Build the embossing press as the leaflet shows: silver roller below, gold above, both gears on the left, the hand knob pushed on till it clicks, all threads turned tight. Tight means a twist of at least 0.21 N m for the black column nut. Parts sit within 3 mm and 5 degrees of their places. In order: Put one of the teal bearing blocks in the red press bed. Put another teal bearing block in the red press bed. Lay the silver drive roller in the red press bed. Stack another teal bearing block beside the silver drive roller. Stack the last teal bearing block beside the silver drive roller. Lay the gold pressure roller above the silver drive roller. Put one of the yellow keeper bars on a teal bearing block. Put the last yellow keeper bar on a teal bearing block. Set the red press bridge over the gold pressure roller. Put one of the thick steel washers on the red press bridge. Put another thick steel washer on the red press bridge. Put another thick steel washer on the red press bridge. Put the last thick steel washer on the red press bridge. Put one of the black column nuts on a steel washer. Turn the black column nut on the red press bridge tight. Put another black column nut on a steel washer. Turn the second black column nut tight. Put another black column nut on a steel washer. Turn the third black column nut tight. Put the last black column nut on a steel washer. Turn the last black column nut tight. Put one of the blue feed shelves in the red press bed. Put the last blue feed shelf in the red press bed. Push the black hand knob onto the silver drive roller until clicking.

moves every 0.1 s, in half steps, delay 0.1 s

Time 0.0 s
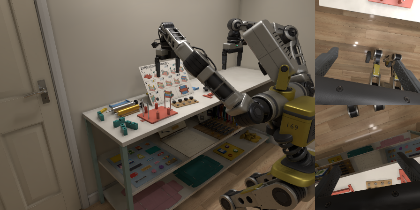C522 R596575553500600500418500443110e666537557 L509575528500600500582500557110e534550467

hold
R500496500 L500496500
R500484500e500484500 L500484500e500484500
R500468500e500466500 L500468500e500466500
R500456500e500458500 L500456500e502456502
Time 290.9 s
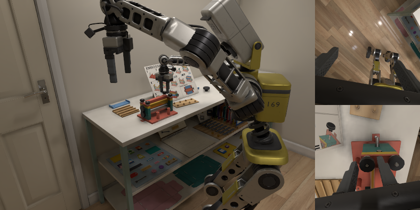C522 R505626605500600500585500447038e577580607 L467550430500600500525500597110e525525401

R500498500500384500500
R500498500500388500500
R498500500500416500500
R500502500500446502500
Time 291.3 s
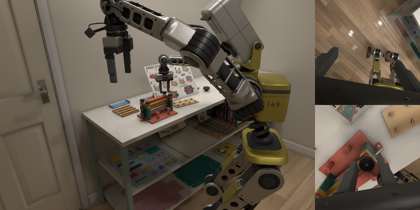C522 R505625605500600500596500528038e576580607 L467550430500600500525500597110e525525401

R500500500500458502500
R500500502500460500500
R500500500500462500500
R500500500500456500500
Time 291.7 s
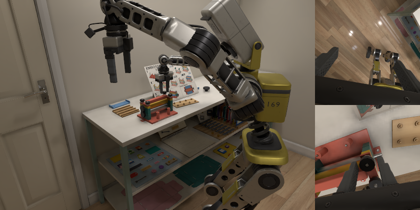C522 R505626605500600500584500555038e577580607 L467550430500600500525500597110e525525401

R500500500502428500500e504494500
R500500500502400500500
R500500500500386500500
R500502500500388500500
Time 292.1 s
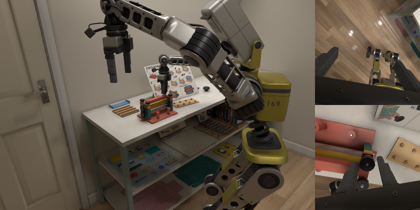C522 R505626605500600500533500594038e577579607 L467550430500600500525500597110e525524400

R500500500500416500500
R500500500500446500500
R500500500500458500500
R500500500500462500500
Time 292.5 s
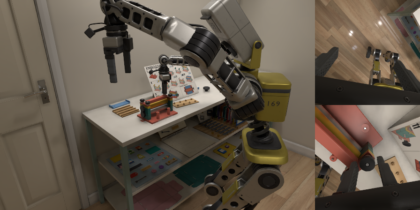C522 R505626605500600500480500598038e577579607 L467550430500600500525500597110e525524400

R500500500500462500500
R500500500500456500500
R500500500500428500500
R500500500500404500500
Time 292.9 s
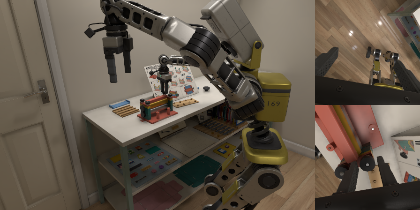C522 R505626605500600500451500587038e577579607 L467550430500600500525500597110e525524400

R500500500500420500500
R500500500500446500500
R500500500500458500500
R500500500500462500500
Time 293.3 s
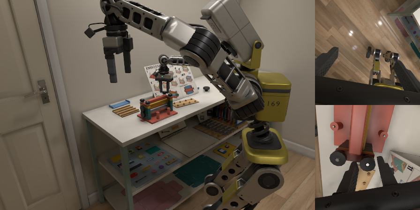C522 R505626605500600500409500542038e577580607 L467550430500600500525500597110e525524400

R500500500500462500500e502490502
R500500500500456500500
R500498502500428500500
R500500500500400500500
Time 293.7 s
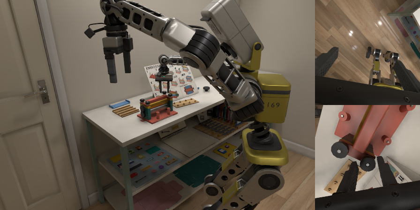C522 R505626605500600500401500516038e577578607 L467550430500600500525500597110e525525401

R500500500500386500500
R500500500500382500500
R500500500500382500500
R500500500500394500479
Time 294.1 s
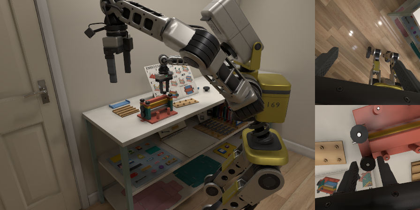C522 R505626605500600500429500430038e577579607 L467550430500600500525500597110e525525401

R500500500500450500500
R502500502502508500500
R502500502500534500500
R502500500500540500500
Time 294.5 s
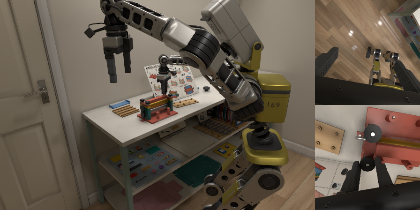C522 R505626605500600500452500412029e577579607 L467550430500600500525500597110e525525401

R502500500500540500500
R502500500500544500500
R502500502500572500500
R502502502500596498500e500494500
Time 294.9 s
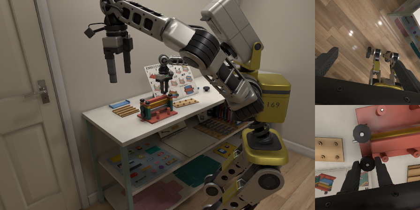C522 R505626605499600500423499436029e577579607 L467550430500600500525500597110e525525401

R502502502500582498500
R502500502500556500500
R502500502500544500500
R502500502500540500500
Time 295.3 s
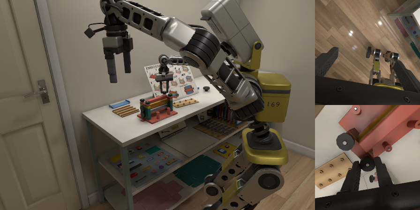C522 R505626605499600500401499485029e577578607 L467550430500600500525500597110e525525401

R502500502500540500500
R502500502500540500500
R502500502500540500500
R502500502500540500500
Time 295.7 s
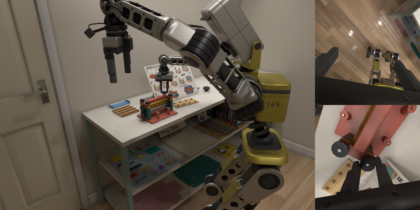C522 R505626605500600500401500515029e577579607 L467550430500600500525500597110e525525401

R502500502500538500500
R502500502500538500500
R502500502500540500500
R502500502500546500500
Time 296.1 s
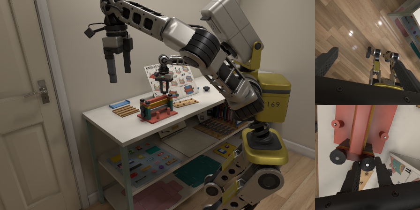C522 R505626605500600500410500543029e577579607 L467550430500600500525500597110e525525401

R502502502500572500500
R502502502500602500500
R502502502500616500500
R502502500500612500500
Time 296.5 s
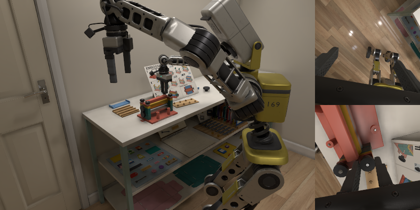C522 R505626605500600500442500581029e577579607 L467550430500600500525500597110e525525401

R502502500500584500500
R502502500498556500500e502492502
R502502500500542500500
R502502500500540500500
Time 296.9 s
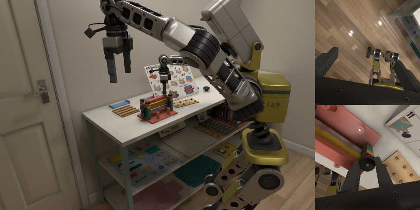C522 R505626605499600500507500600029e577579607 L467550430500600500525500597110e525525401

R502502500498540500500
R502502500498544500500
R502502500498572500500
R502502500498596500500
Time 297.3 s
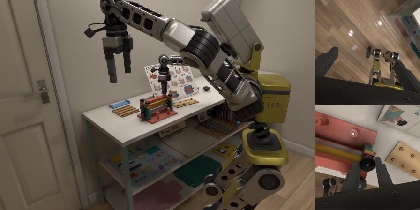C522 R505626605499600500540500592029e577579607 L467550430500600500525500597110e525525401

R502502500498582500500
R502502500498554500500
R502502500498542500500
R502502500498540500500
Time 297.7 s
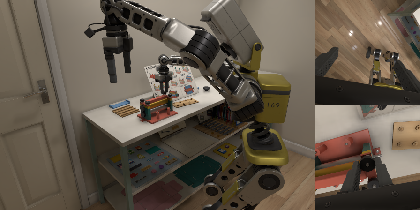C522 R505626605500600500582500558029e577579607 L467550430500600500525500597110e525525401

R502502500498538500500
R502502500498544500500
R502502500500572500500
R502502500500602500500
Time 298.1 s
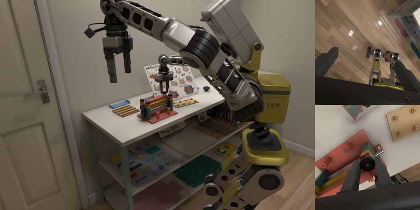C522 R505626605500600500596500527029e577580607 L467550430500600500525500597110e525525401

R502502500498614500500
R502502500500616500500
R502502500500618500500
R502502500500610500500e504498500
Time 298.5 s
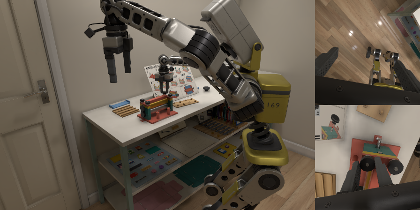C522 R505626605500600500583500444029e576580607 L467550430500600500525500597110e525525401

R502502500500568500500
hold
hold
R502502500500500500500
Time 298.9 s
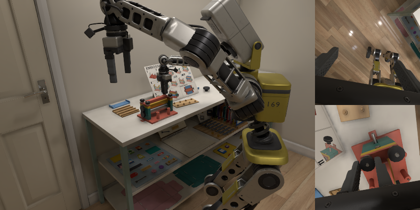C522 R505626605500600500553500415029e577580607 L467550430500600500525500597110e525525401

hold
R502502500500492500510
R502502500500450500509
R500500500500404500500
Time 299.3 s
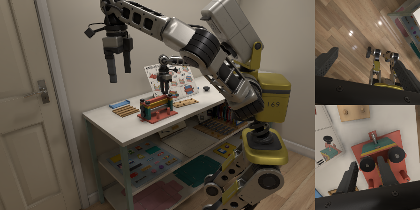C522 R505626605500600500559500419039e577580607 L467550430500600500525500597110e525525401

R498498500500384500500
R498500500500388500500
R500500500500416500500
R500500500500446502500
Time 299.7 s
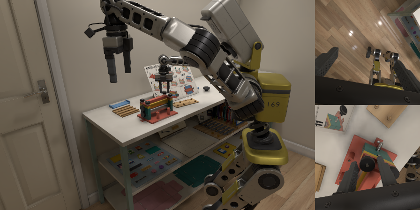C522 R505626605500600500599500487038e576580607 L467550430500600500525500597110e525525401

R500500500500458502500
R500500500500462500500
R500498500502462500500
R500498500502456500500e502494500
